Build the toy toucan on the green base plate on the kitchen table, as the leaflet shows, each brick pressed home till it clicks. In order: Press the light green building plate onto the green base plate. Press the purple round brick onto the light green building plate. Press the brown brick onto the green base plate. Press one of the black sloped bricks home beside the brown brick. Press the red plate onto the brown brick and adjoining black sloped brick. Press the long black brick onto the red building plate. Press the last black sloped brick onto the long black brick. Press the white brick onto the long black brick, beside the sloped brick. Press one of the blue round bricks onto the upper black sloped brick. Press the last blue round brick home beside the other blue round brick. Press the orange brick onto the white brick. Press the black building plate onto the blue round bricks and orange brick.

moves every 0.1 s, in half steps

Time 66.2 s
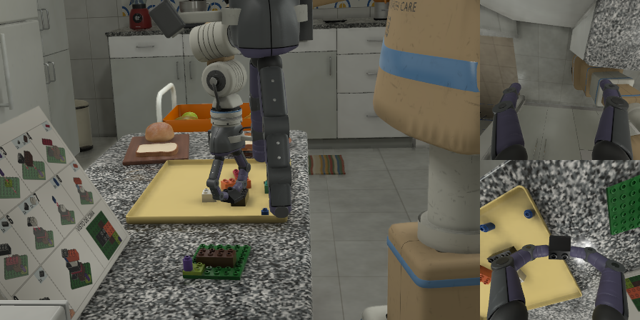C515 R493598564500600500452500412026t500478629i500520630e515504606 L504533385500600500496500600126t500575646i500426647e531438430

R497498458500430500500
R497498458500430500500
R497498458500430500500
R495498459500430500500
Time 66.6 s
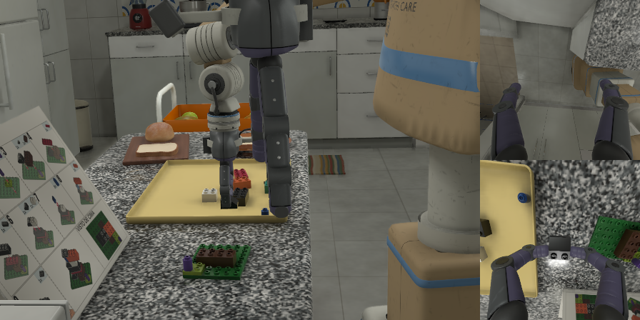C515 R492598555500600500501500400026t500478629i500520630e510504599 L504533385500600500496500600126t500575646i500426647e531438430

R495498459501430502500e477488457
R497498460501430502500e480488459
R497498458500428500500
R495498459500430500500
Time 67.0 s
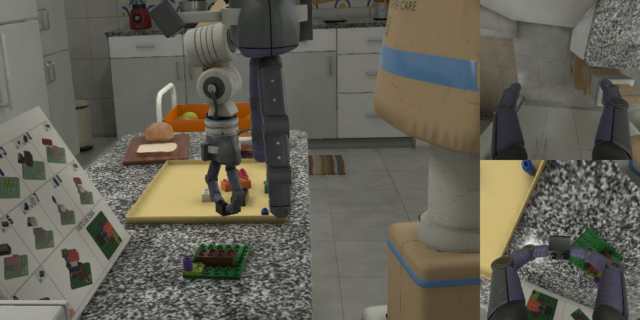C515 R491598548500600500544501410026t500478629i500520630e506502591 L504533385500600500496500600126t500575646i500426647e531438430

R495500459500428500500
R497500458500432500500
R496502457500432500500
R497502458500438500500
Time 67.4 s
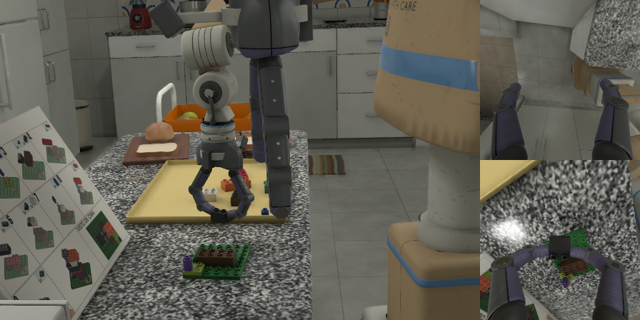C515 R490599539500600500582500442026t500478629i500520630e503502582 L504533385500600500496500600126t500575646i500426647e531438430

R497506460498444501500
R497512465498456501500
R498520473500468500500
R499528481501480502500
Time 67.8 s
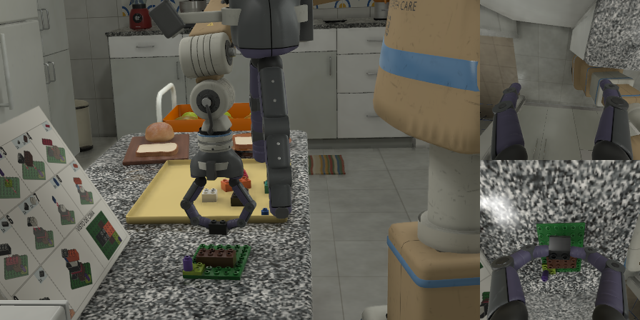C515 R488601531500600500597500475026t500478629i500520630e502503574 L504533385500600500496500600126t500575646i500426647e531438430

R502532489501490502500
R502526495
R502516499
hold
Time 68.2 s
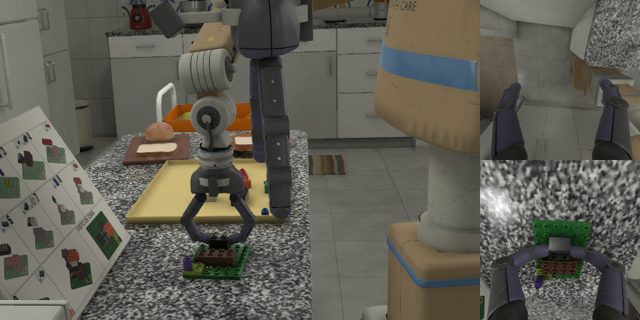C515 R488608529500600500598500482026t500478629i500520630e502507570 L504533385500600500496500600126t500575646i500426647e531438430

hold
R503498501
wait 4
R503498503
hold
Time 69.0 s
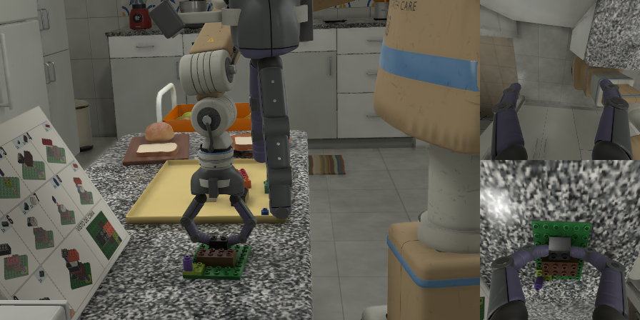C515 R488608529499600500598501482026t500478629i500520630e503507571 L504533385500600500496500600126t500575646i500426647e531438430

hold
hold
R503498503499498498500
R506502504
R506504504500498500500
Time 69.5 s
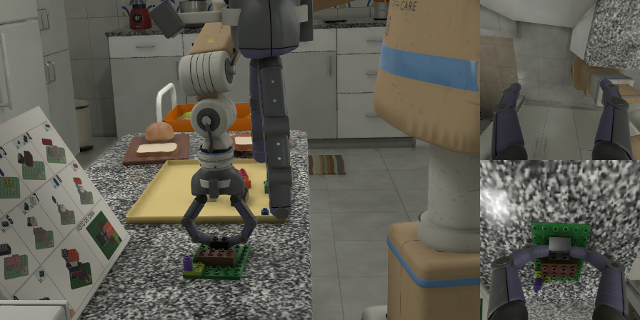C515 R489609530500600500599500483026t500478629i500520630e503507571 L504533385500600500496500600126t500575646i500426647e531438430

R503504503
R503504501
R503504501
R503506501
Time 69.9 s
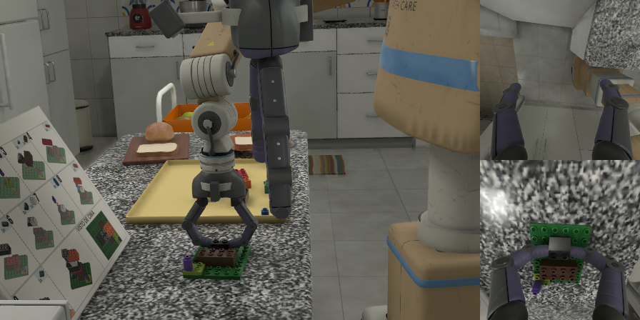C515 R489610530500600500599500483026t500478629i500520630e503508571 L504533385500600500496500600126t500575646i500426647e531438430

R503508501
R503510501
R503512501
R503512501
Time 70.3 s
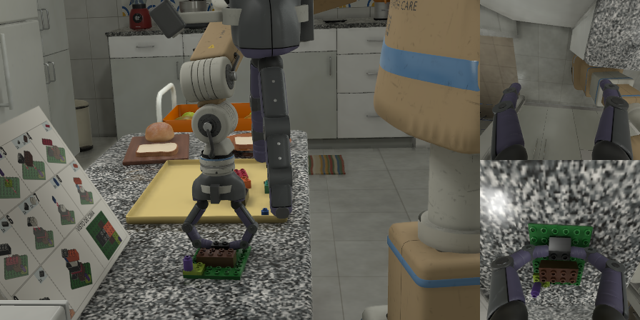C515 R489611530500600500599500483026t500478629i500520629e503509571 L504533385500600500496500600126t500575646i500426647e531438430

R503512501
R503512501
R503514501
R503498501
hold
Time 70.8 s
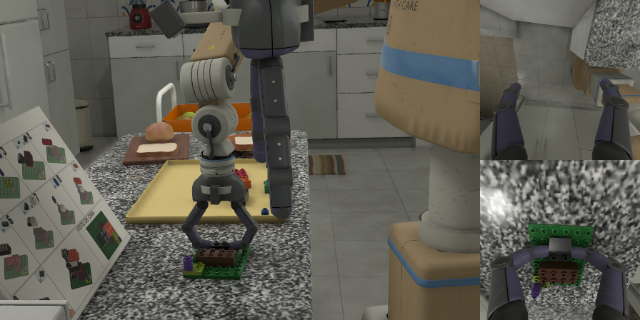C515 R489611530500600500599500483026t500478629i500521629e503509571 L504533385500600500496500600126t500575646i500426647e531438430

hold
hold
hold
hold
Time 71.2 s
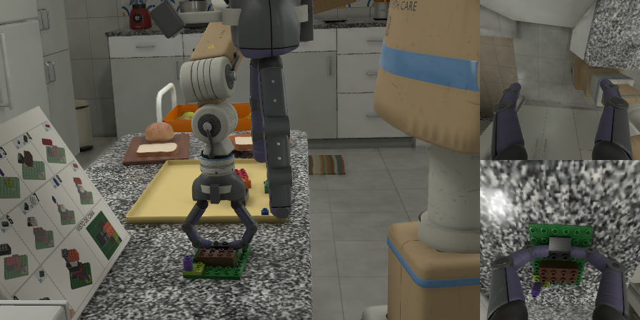C515 R489611530500600500599500483026t500478629i500520629e503509571 L504533385500600500496500600126t500575646i500426647e531438430

R503498501t500508497i500486494
Rt500501499i500497499
Rt500498500i500501500
R503498501t500496500i500504500
Rt500494500i500507500
R503496501t500493501i500508501
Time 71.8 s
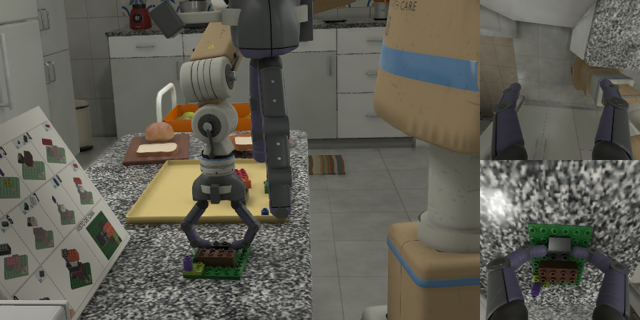C515 R489611530500600500599500483037t500472629i500526630e503509571 L504533385500600500496500600126t500575646i500426647e531438430

R501486502t500497501i500505501
R501474504
R504454509
R505440518
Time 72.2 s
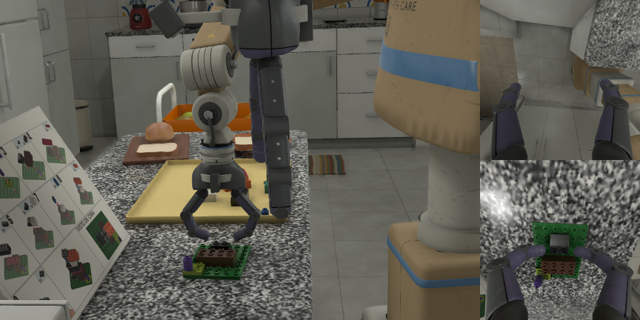C515 R489604531500600500599500483042t500470630i500529630e502506573 L504533385500600500496500600126t500575646i500426647e531438430

R505440535500498500500
R505454552500496500500
R507472574500496500500
R510488593500494500500
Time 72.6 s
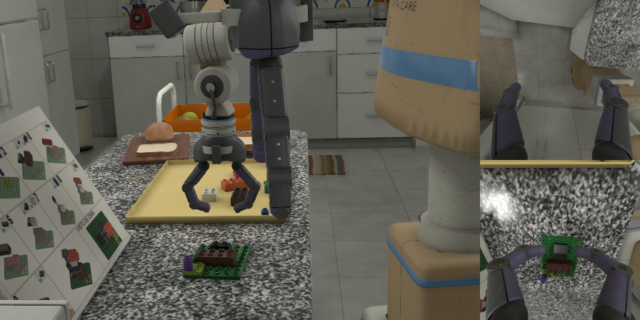C515 R490597543499600500599501486042t500470630i500529630e504499584 L504533385500600500496500600126t500575646i500426647e531438430

R513498605499494498500
R514500613499492498500
R512500613500492500500e542484580
R511500618502492499500
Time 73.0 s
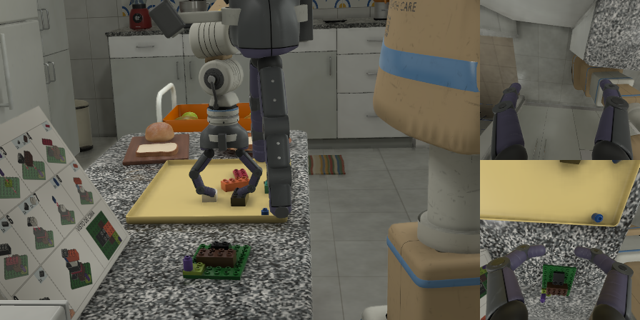C515 R492597566500600500600500492042t500470630i500529630e512496603 L504533385500600500496500600126t500575646i500426647e531438430

R512500613502492499500
R512500615500492500500
R512500615500492500500
R512500613501492502500
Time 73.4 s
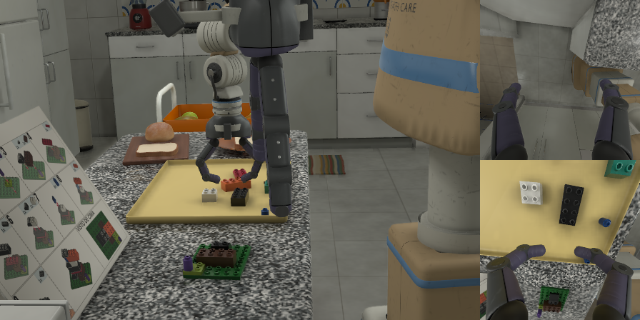C515 R494597590500600499600500497042t500470630i500529630e524495618 L504533385500600500496500600126t500575646i500426647e531438430

R512500613503490501500
R512498613502490499500
R512498615502492499500
R511498616500492500500
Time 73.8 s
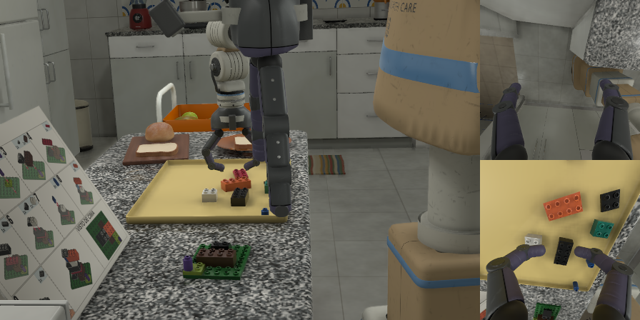C515 R496598615500600499600500503042t500470630i500529630e536495627 L504533385500600500496500600126t500575646i500426647e531438430

R511500612501492502500
R511500612503492501500
R511500605502492499500
R510500597
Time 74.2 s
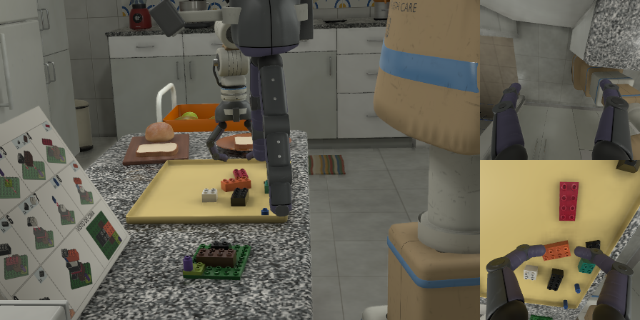C515 R498599638500600499600500509042t500470630i500529630e541496630 L504533385500600500496500600126t500575646i500426647e531439430

R509502584503496501500
R507506568e488522492
R506516549e484528487
R508524531e482530486
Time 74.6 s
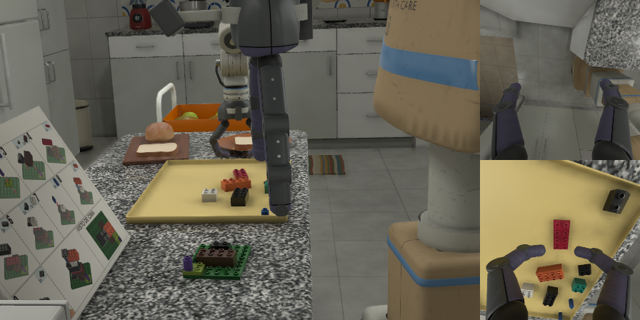C515 R499601651500600500599500510042t500470630i500529630e539499629 L504532385500600500496500600126t500575646i500426647e531438430

R504522516
R502516506
R502508499
hold
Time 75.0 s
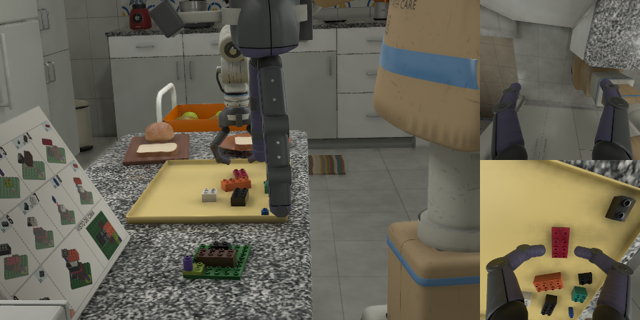C515 R499605653500600500599500510042t500470630i500529630e537503627 L504533385500600500496500600126t500575646i500426647e531438430

R502496499500498500500
hold
R503496497500500500500
R503496497
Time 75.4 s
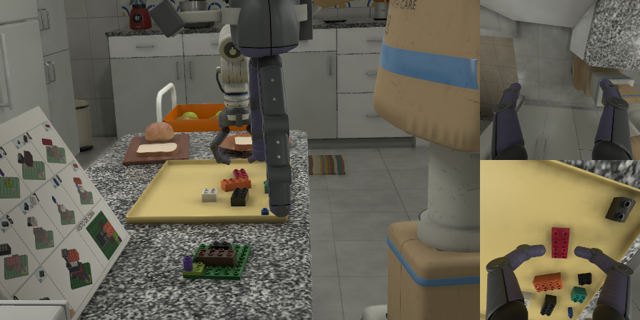C515 R499605653500600500599500511042t500470630i500529630e537503627 L504533385500600500496500600126t500575646i500426647e531438430

hold
R501502497
R503510497
R503520497
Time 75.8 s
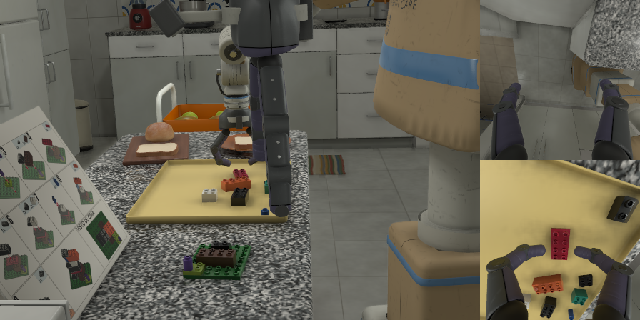C515 R499607653500600500599500511042t500470630i500529630e536504626 L504533385500600500496500600126t500575646i500426647e531438430

R501524497
R501522497
R503518497
R503512497
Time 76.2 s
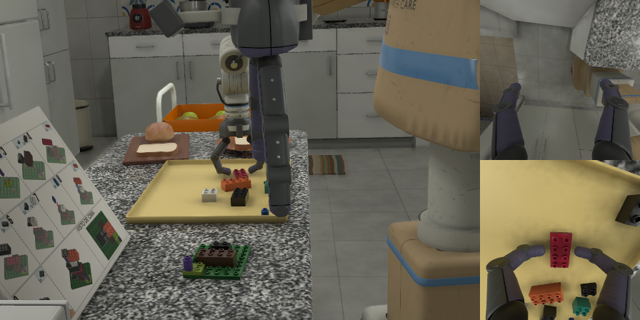C515 R499613653500600500599500511042t500470630i500529630e535508624 L504533385500600500496500600126t500575646i500426647e531438430

R503506497
hold
hold
hold
Rt500506501i500496501
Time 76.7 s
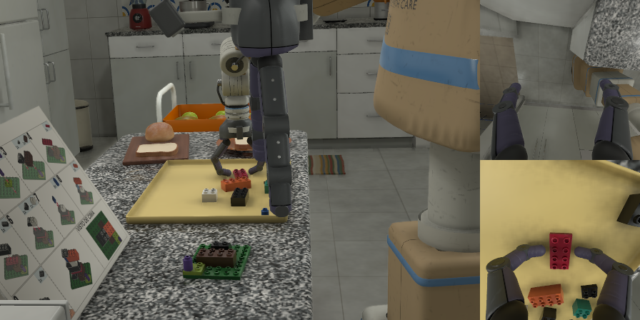C515 R499613653500600500599500511042t500471630i500529630e534509624 L504533385500600500496500600126t500575646i500426647e531438430

hold
Ri500496501
Rt500502500i500495500
Rt500502500
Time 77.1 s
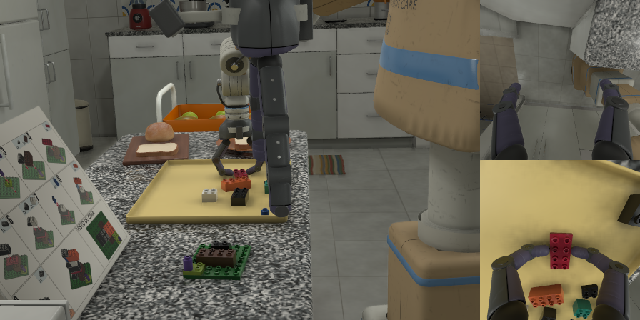C515 R499613653500600500599500511030t500477630i500524630e534509624 L504533385500600500496500600126t500575646i500426647e531438430

Rt500497500i500495500
Rt500498500i500500501
Rt500501499i500497499
R501498497t500504499i500494498
Rt500505498i500492496
Ri500493497
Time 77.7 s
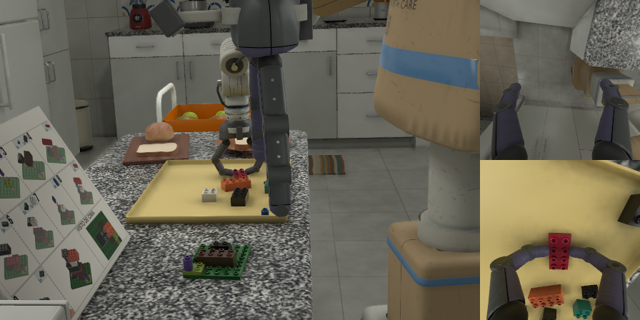C515 R499613653500600500599500511026t500477629i500520629e534509624 L504533385500600500496500600126t500575646i500426647e531438430

Rt500506499i500492498
Ri500492498
hold
Ri500491497
R504494499
R503486497
R502472495
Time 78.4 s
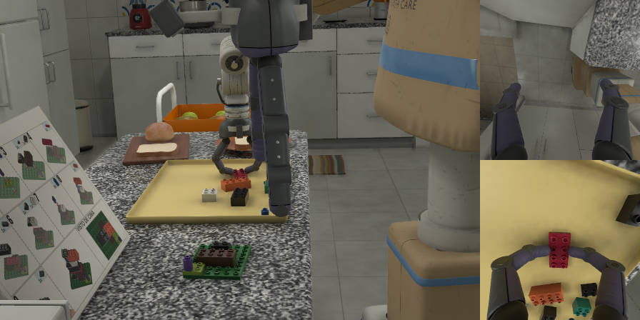C515 R499612653500600500599500511025t500477630i500520630e535508624 L504533385500600500496500600126t500575646i500426647e531438430

R503456490t500507497i500490496
R502446482
R500444468500502500500
R498452449
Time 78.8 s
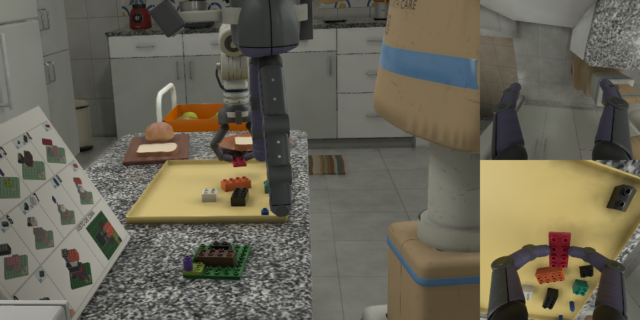C515 R498603649500600500599500510025t500478630i500520630e539501629 L504533385500600500496500600126t500575646i500426647e531438430

R497468432500504500500
R495482416500506500500
R493488400500506500500
R492492391497506499500
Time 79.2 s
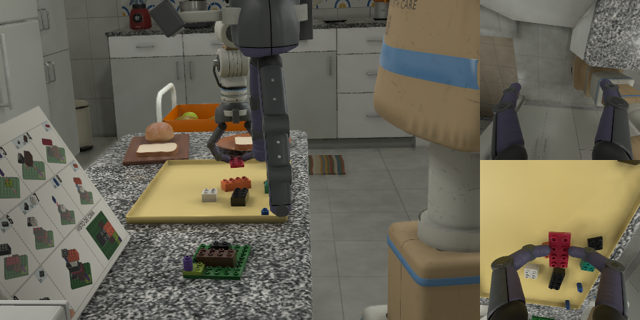C515 R497599633499600501600500507025t500478630i500520630e542498630 L504533385500600500496500600126t500575646i500426647e531438430

R492492390497508499500
R493494389500508500500
R492494385500508500500
R492494385498508501500e450502470
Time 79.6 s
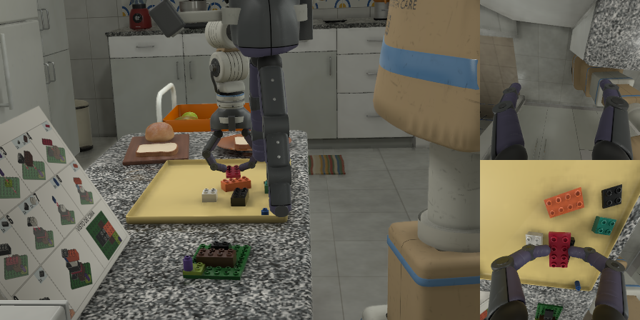C515 R495598607499600501600501501025t500478630i500520630e537499627 L504533385500600500496500600126t500575646i500426647e531438430

R492494385497508499500
R491492388499508498500
R491492388500508500500
R492494385498508501500
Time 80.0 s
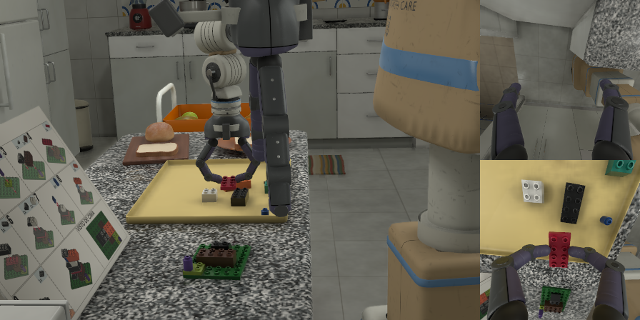C515 R493597584500600501600500495025t500478630i500520630e525500619 L504533385500600500496500600126t500575646i500426647e531438430

R493494387498508501500
R493494387500508500500
R491494388500508500500e440508418
R492494390499508498500e444504412
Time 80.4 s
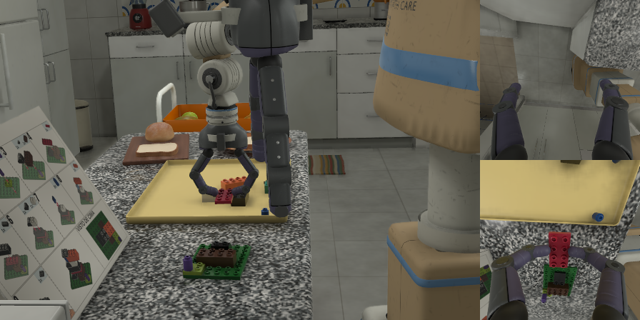C515 R491597560500600500599500489025t500478630i500520630e513502604 L504533385500600500496500600126t500575646i500426647e531438430

R492494390498508501500
R493494393498506501500
R493494400498506501500e466500408
R494494408500506500500e471488408
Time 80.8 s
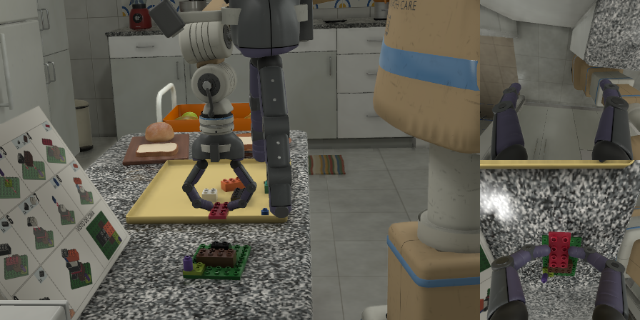C515 R489596538500600500599500484025t500478630i500520630e505503586 L504533385500600500496500600126t500575646i500426647e531438430

R496498422
R495506438
R497514454498502501500
R498524468
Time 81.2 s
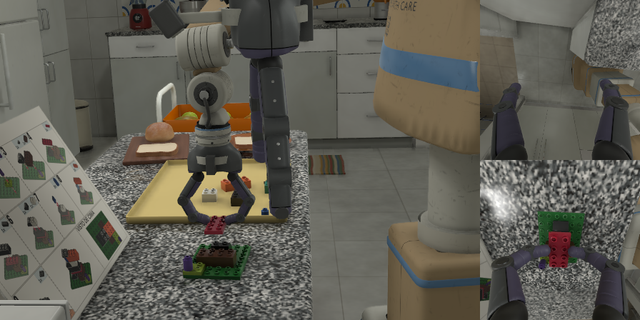C515 R488598526500600500598500483025t500478630i500520630e502503572 L504533385500600500496500600126t500575646i500426647e531438430

R500530483
R501528491
R502520499
R503510501
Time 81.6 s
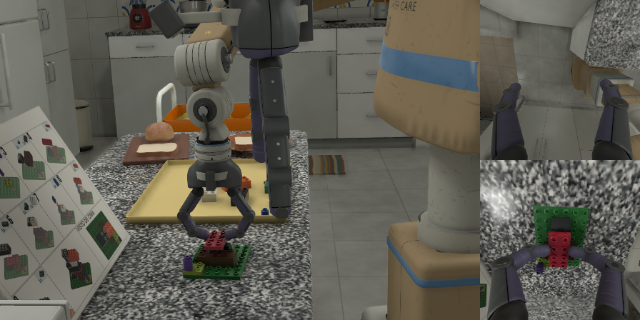C515 R488604524500600500598500483025t500478630i500520630e502507568 L504533385500600500496500600126t500575646i500426647e531438430

hold
Rt500508496i500491497
hold
hold
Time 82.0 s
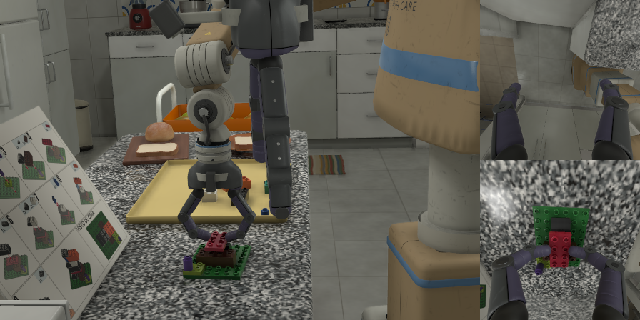C515 R488604524500600500598500483025t500479630i500520631e503508568 L504533385500600500496500600126t500575646i500426647e531438430

R503500501t500510495i500484492
R503504501t500513493i500478488
R504506500i500478487
R503506501t500515492i500477487
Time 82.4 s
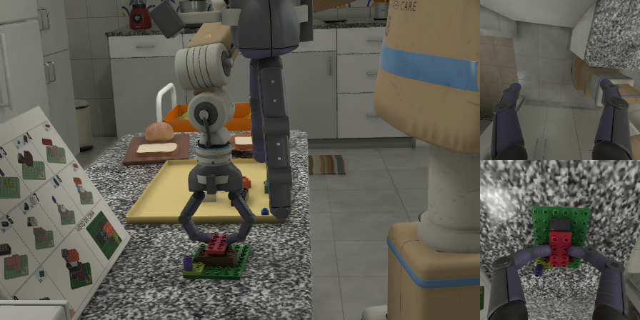C515 R488605524500600500598500483025t500479630i500520631e503508568 L504533385500600500496500600126t500575646i500426647e531438430

R503508501
R503510501
R503510501
R503514501
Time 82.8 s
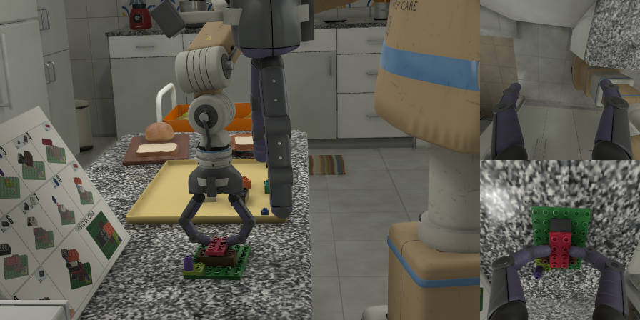C515 R488606524500600499599500483025t500479630i500520631e503509568 L504533385500600500496500600126t500575646i500426647e531438430

R503518501
R503518501
R503520501
R503520503
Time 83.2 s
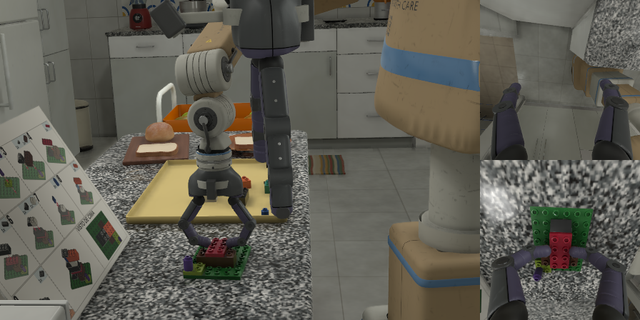C515 R488607524500600499599500483026t500479629i500521629e503510567 L504533385500600500496500600126t500575646i500426647e531438430

R505520502
R503498501
Rt500514495i500477490
hold
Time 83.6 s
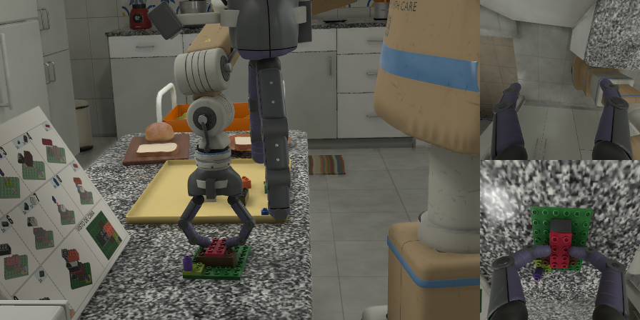C515 R488607524500600500599500483025t500479630i500521630e503510567 L504533385501600500496500600126t500575646i500426647e531438430

hold
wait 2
R505500502t500508496i500486494
R505498502t500501500i500498500
Rt500498500i500502500
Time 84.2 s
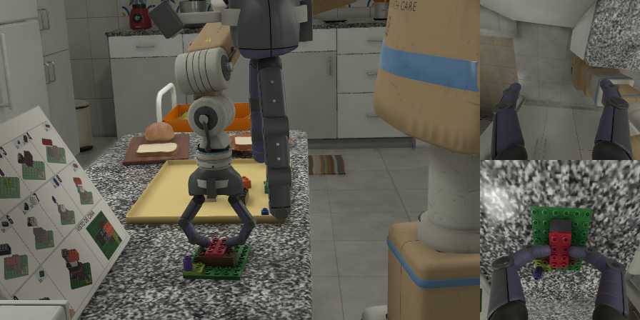C515 R488607524500600500599500483025t500478630i500520630e503510568 L504533385500600500496500600126t500575646i500426647e531438430

Rt500496500i500504500
Rt500491500i500510500
R503496501t500491500
R501486502t500495500
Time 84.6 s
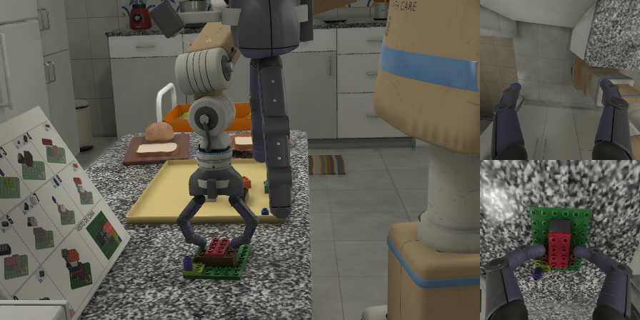C515 R488607524500600500598500483043t500469630i500529630e503510568 L504533385500600500496500600126t500575646i500426647e531438430

R501476504t500499500i500502500
R504460511500508500500t500501500
R505452519500516500500
R505458530500526500500
